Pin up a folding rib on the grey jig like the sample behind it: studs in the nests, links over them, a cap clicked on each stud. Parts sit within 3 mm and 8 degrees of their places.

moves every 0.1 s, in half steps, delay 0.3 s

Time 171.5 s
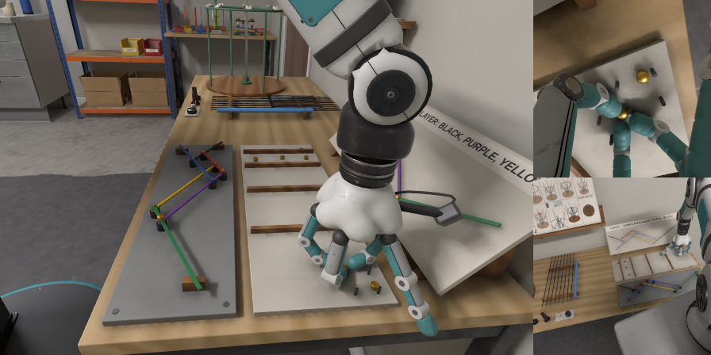C529 R529578328500600500406500465012t500485632i612464630m508511632r491512632l390464631e453449344

R498498500t500499500r503496500
Rt500503498m498498498r501499498
Ri499500501l501500501
Ri497501502l502501502
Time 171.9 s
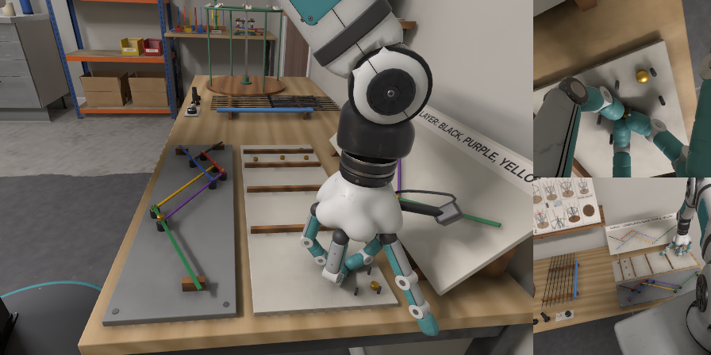C529 R529577328500600500406500465006t500488633i612464630m507509633r494508633l389464631e453448344

Ri497501503l503501502
Ri497501502r502499499l503501502
Ri495501504l502501502
Ri496501503l505502504
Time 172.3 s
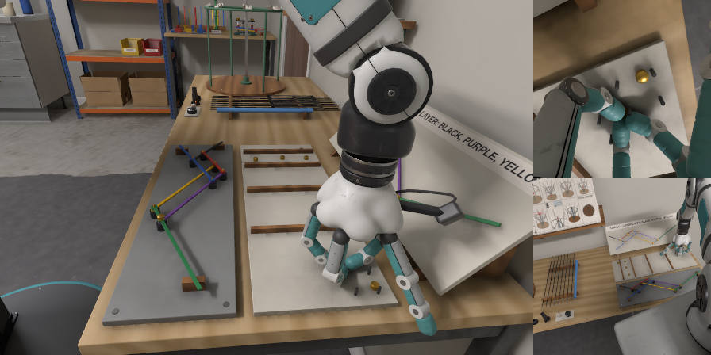C529 R529577328500600500406500465005t500490632i609465633m507509633r493508632l391464632e453448344

R498498500i496501503
R498490500l502500501
R498476500l501500501
R496460502500498498500
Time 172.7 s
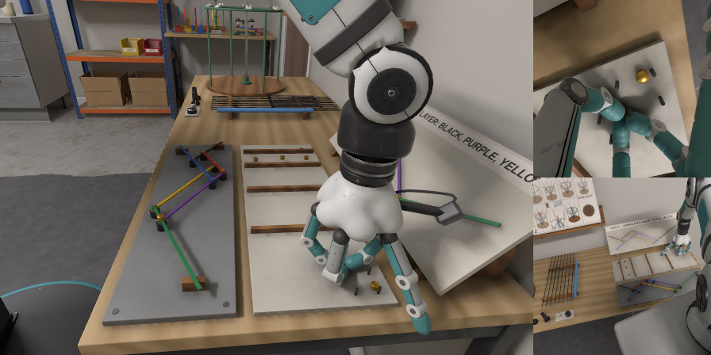C529 R529577328500600500406500465005t500490632i605466636m507509633r493508633l395466636e453448344

R490452508500494498500
R474454524500480500500i499501501l498499498
R458462542500466502500
R438476560500452500500
